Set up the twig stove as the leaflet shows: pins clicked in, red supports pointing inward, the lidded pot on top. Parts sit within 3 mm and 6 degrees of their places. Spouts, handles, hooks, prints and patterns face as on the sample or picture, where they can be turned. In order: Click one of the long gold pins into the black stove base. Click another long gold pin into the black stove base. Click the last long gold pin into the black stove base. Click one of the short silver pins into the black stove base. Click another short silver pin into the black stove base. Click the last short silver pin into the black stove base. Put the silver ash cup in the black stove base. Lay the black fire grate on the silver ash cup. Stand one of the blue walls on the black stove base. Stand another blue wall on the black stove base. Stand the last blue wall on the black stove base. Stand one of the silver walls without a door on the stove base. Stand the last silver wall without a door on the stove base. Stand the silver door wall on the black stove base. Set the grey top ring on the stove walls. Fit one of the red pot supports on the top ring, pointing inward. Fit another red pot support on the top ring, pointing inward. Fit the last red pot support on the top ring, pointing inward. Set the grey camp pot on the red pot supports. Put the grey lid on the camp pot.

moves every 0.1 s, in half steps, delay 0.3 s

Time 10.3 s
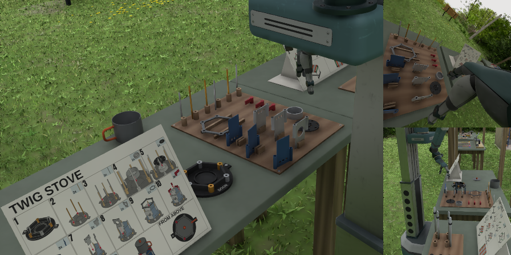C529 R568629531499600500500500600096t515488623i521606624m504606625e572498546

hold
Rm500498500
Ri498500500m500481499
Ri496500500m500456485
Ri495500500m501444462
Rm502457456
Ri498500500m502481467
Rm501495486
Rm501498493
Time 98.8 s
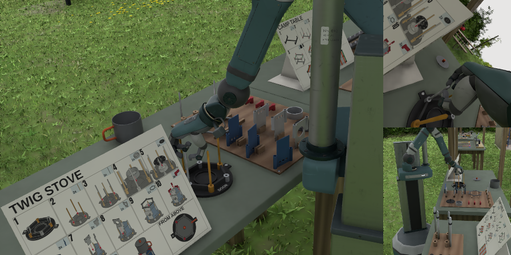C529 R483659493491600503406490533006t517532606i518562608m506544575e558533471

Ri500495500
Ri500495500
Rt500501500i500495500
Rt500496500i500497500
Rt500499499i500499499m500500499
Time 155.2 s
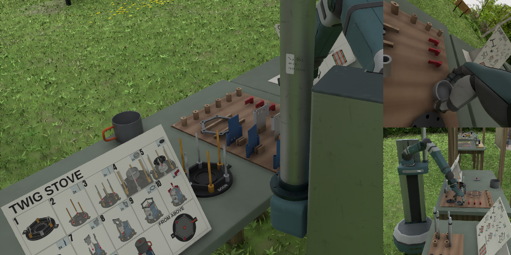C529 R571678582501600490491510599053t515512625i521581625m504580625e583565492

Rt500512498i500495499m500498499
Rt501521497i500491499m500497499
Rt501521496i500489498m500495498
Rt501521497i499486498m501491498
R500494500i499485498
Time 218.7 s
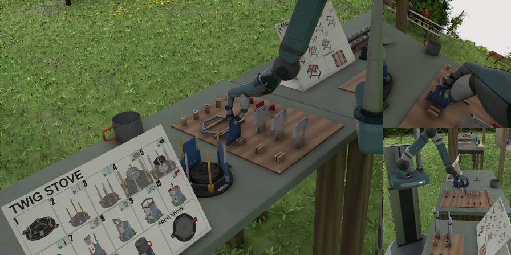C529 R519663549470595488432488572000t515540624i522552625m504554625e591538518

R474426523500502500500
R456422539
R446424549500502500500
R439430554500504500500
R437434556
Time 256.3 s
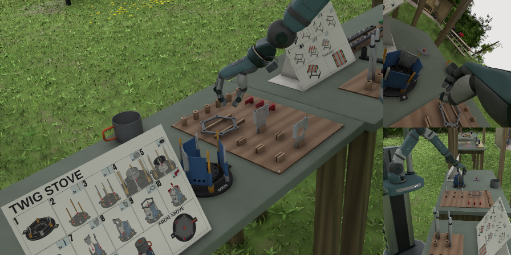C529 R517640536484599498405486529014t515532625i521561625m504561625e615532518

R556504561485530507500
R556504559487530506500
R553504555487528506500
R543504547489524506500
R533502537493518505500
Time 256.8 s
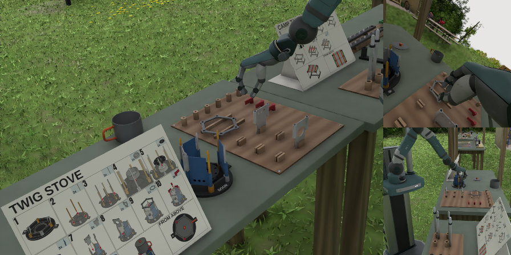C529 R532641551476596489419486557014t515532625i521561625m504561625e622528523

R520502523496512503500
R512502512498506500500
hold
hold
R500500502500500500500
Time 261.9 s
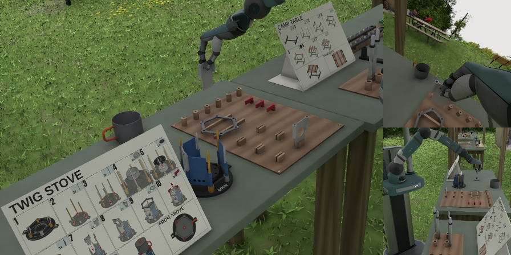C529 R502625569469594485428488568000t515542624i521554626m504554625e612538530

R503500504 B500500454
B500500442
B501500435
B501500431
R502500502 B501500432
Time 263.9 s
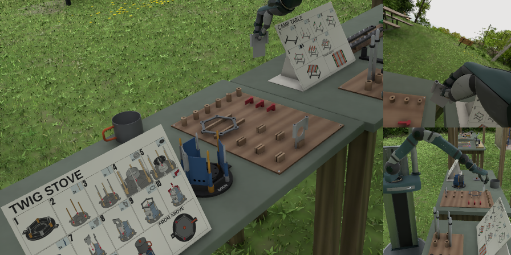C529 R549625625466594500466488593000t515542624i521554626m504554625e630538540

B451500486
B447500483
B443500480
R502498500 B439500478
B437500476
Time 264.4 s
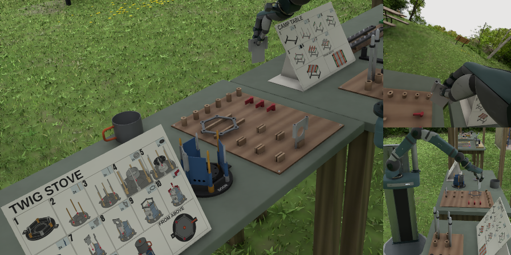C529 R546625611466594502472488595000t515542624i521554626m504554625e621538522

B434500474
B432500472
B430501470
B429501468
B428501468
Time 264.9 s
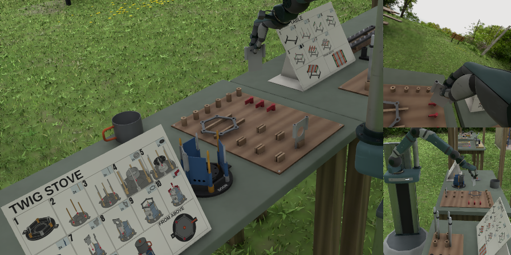C529 R541625592466594505481488597000t515542624i521554626m504554625e608537496

B427501468
B426502467
B426502467
B426502469
B427502470
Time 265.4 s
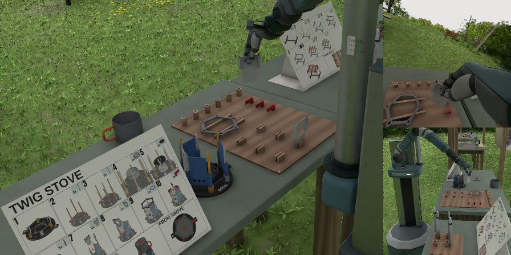C529 R534625571467594509492488599000t515542624i521554626m504554625e589537469

R500500500 B428502470
B429502471
B431502471
B434502472
B436501474
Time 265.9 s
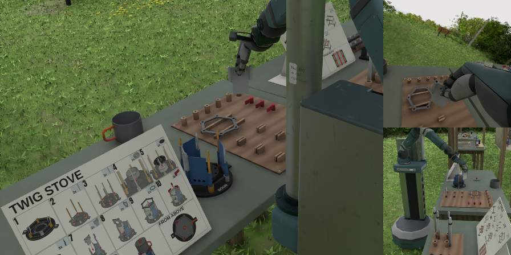C529 R524625551468594513504488599000t515542624i521554626m504554625e567537442

B438501475
B441501475
B445501476
B448501478
B452501480
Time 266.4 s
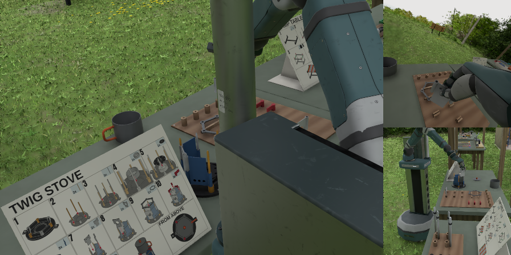C529 R513625534470594516514488598000t515542624i521554626m504554625e545538421

Rt500509497 B456501482
R500500500 B461501484
B466501486
B470501488
B475500490
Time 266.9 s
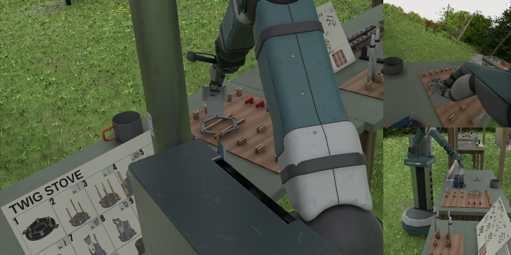C529 R504625522471594519522488597000t515542624i521554626m504554625e526537407

B480500493
B485500494
B490500495
hold
hold
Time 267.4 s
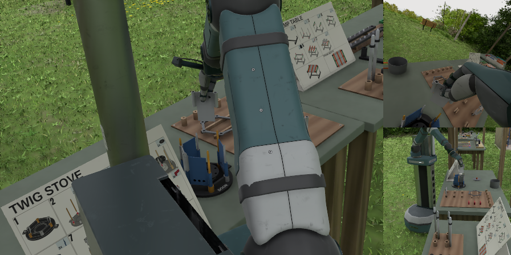C529 R498625515472594520526488596000t515541624i521554626m504554625e515537399

hold
hold
hold
R500504500
R500512502498498498500
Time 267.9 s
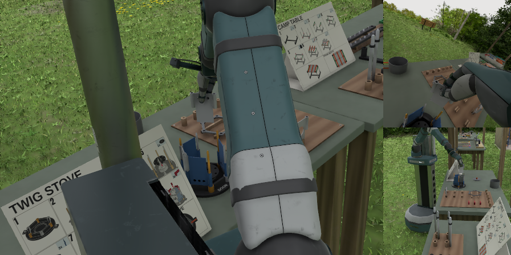C529 R498625514472594520527488595000t515541624i521554626m504554625e514537398

R500524502
R500534502
R502540502
R502542500500502502500
R502536500499504504500
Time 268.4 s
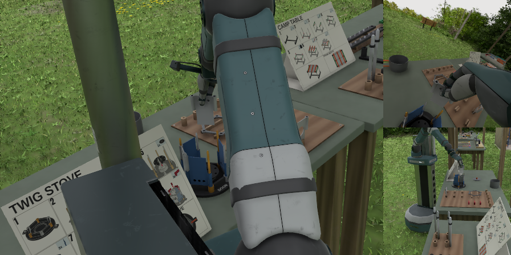C529 R497628514473594519526489596000t515541624i521554626m504554625e513539400

R502530500499506504500
R502518500501504504500
R502510500500502502500
hold
hold
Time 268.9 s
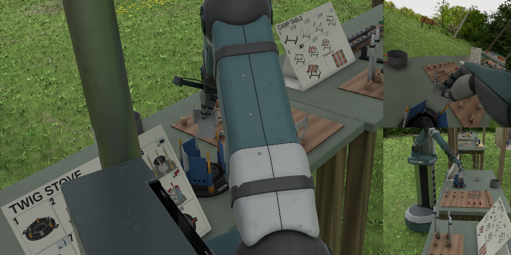C529 R498638515471594519529490595000t515541624i521554626m504554625e513543404

hold
R500500498
hold
R498506500502498498500
R498512500
R500518500502498498500
R500522500
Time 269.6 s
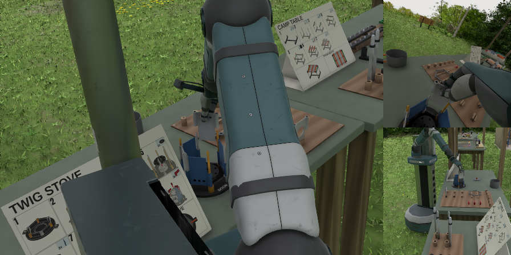C529 R498640515471594519530490595000t515541624i521554626m504554625e513544404

R500526498
R500526498
R500520500
R500516500500498498500
R500512500
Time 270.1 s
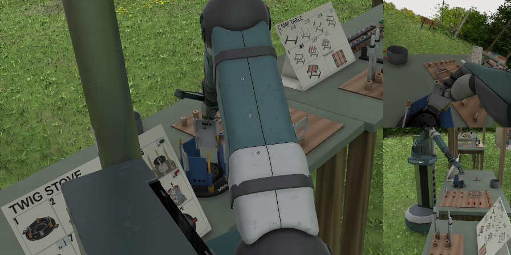C529 R498646515472594520528488595000t515541624i521554626m504554625e513546406

R500508500500500500500
hold
hold
hold
R500504500
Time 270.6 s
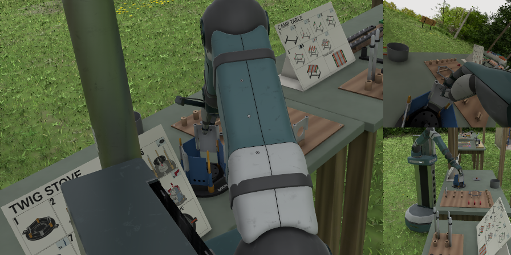C529 R498650515472594519528488595000t515541624i521554626m504554625e513548408

R500510500t502509497
R500522500
R502530500500498498500
R502534500
R500530500
R500520498
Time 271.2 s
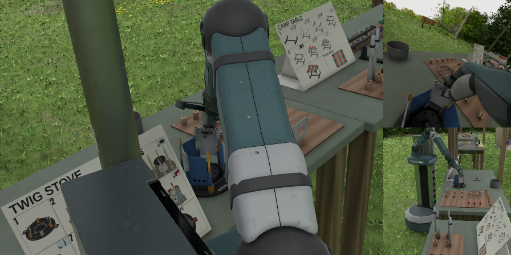C529 R498653515472594519527488595000t516541624i521554626m504554625e513550409

R500510498
hold
hold
Rt501507498i500495498m500498499
Rt500502499i500498499m500499499
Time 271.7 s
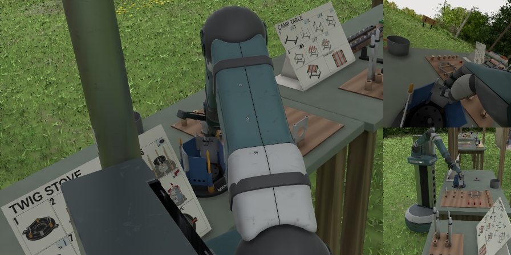C529 R498659515473594519527488596000t516541624i521554626m504554625e513554412

Rt500499500i500501500m500501500
Rt500497500i500503500m500503500
Rt500495500i500505500m500505500
Rt500492500i500507500m500507500
Ri500505500m500505500
Rt500496500
hold
R500492500
R500484500
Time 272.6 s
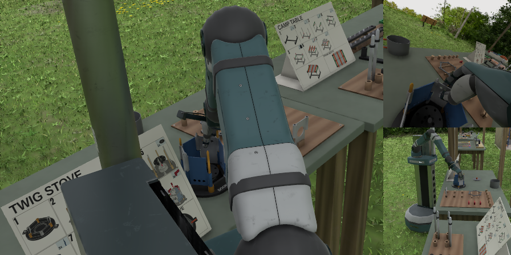C529 R498659515473594519527488596013t515534624i521561626m504561625e513554412

R500466500
R500450500
R497436494
R490434488497496496500
R470450471498486490500
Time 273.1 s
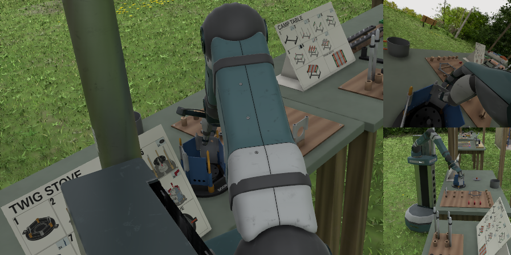C529 R498655515473594519527488596014t515533624i521562625m504562625e513551410

R455474455499478486500
R451490452499476486500
R458498459498480488500
R471500473499486492500
R483500487499492496500
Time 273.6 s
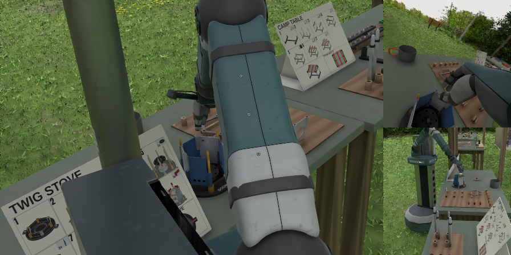C529 R492642509477596516517488598014t515533624i521562625m504562625e511542402

R491500494
hold
hold
hold
B501500501
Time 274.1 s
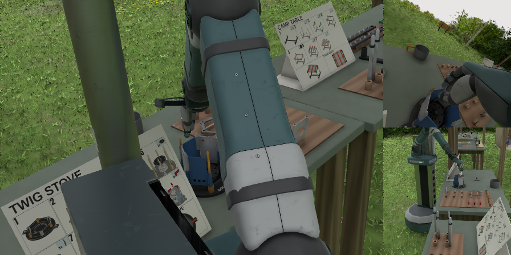C529 R486642502482597513505487599014t515533624i521562625m504562625e508539399

B505500502
B511500504
B518500506
B524500508
B529500509
B534500511
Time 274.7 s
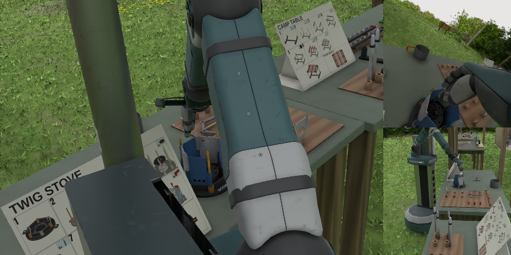C529 R487641503482597513504487599014t515533624i521562625m504562625e510539400

B540501513
B545501515
B549501515
B553501516
B557501518
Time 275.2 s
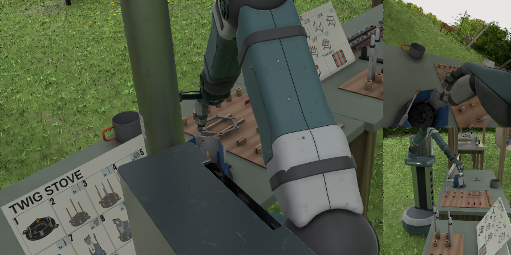C529 R495641509481597512501487599014t515533624i521562625m504562625e523539408

B561501518
B564501519
R500500500 B567501521
B569501522
R498500500 B571502523
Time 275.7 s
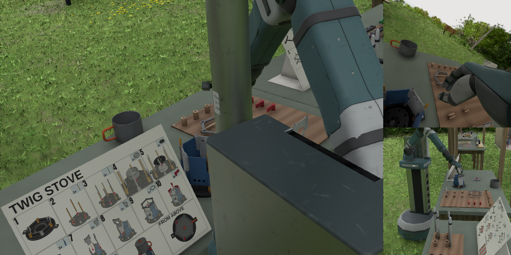C529 R511641522481597511494487599014t515533624i521562625m504562625e544539422

B572502523
B572502521
B573501521
B573502522
B572502523
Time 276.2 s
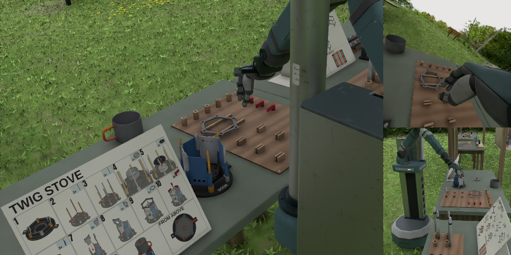C529 R528642540480597509486488598014t515533624i521562625m504562625e570539443

B571502522
B569501520
B567501520
B564501520
B562501520
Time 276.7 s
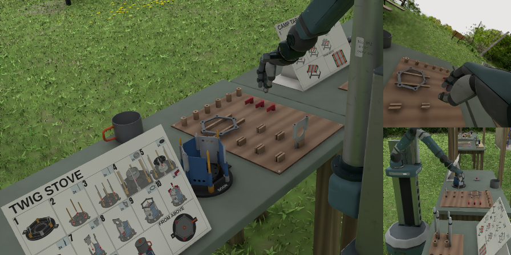C529 R545642560479597508477488597014t515533624i521562625m504562625e596539467

B558501518
R502500500 B554501517
B550501516
B545501514
B540501512
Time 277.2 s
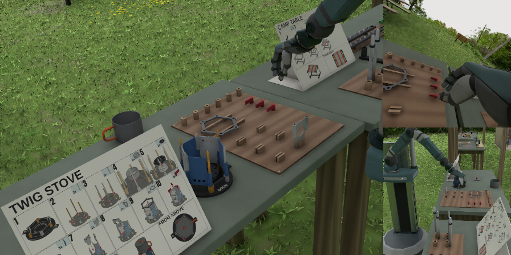C529 R559642579478597506470488595014t515533624i521562625m504562625e616539490

B535501510
B530501508
B524501506
B519500504
B513500503
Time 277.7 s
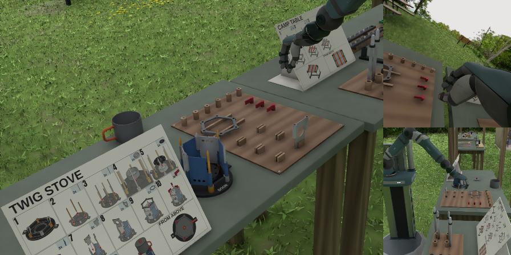C529 R567642592478597505465488593014t515533624i521562625m504562625e629539506

B506500503
hold
hold
hold
hold
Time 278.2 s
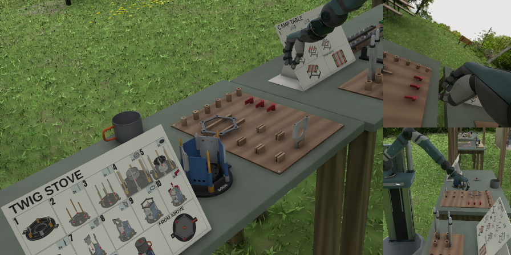C529 R571642598478597504464488592014t515533624i521562625m504562625e634539513

hold
hold
R501500492
R498500480500496500500
R496498456502492498500
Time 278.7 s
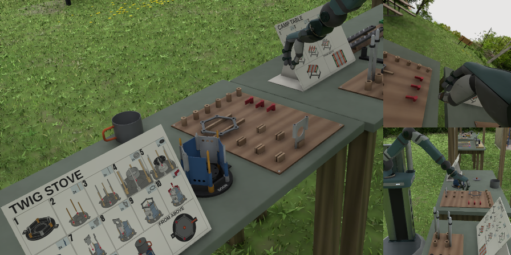C529 R571642597478597504463488592014t515533624i521562625m504562625e634539513

R496498434502490498500
R494500412502486498500
R491500398501484496500
R491500394501482496500
R491500394501480496500
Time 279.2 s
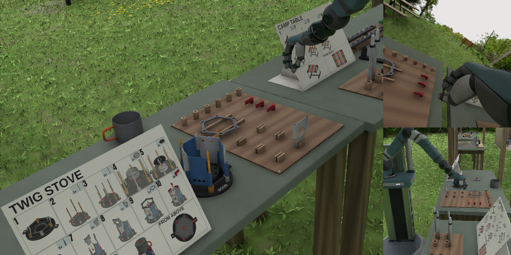C529 R570641588479598504459487590014t515533624i521562625m504562625e635535508

R490500392501480496500
R488500390501480496500
R489500394501478496500
R488500401501478496500
R489500417500482498500
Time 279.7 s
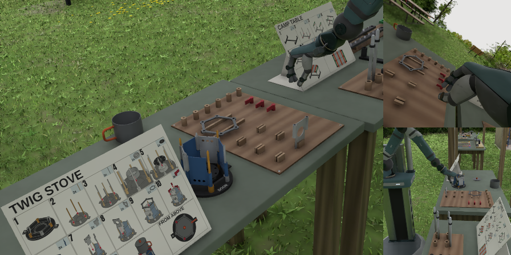C529 R568642560482598503443487581014t515532624i521562625m504562625e637527496

R492498436500486498500
R494500458
R496500478500496500500
R496500491500498500500
hold
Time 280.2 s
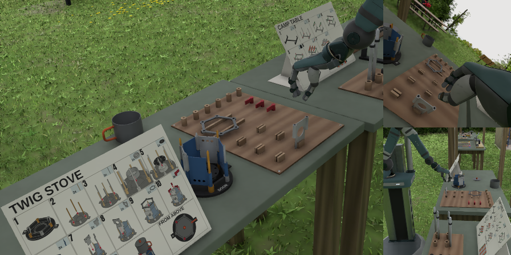C529 R567641537484599502430487570014t515532624i521562625m504562625e639522486

hold
hold
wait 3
R500506500
R500516500
R500534500
